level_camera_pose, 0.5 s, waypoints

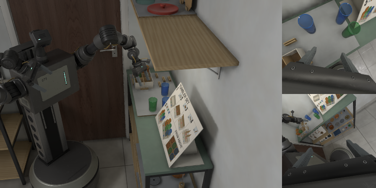R -499 762 1213, 65 73 22, -6 34 -94, 110. L 22 999 1585, 35 91 -24, -56 0 -83, 80. Base. Camera 1964, 0 57 82, 100 0 0
R375690553565573522494534406110 L506750646535591476444500417080 B500500500

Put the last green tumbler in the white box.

L515751612537590477447500415080
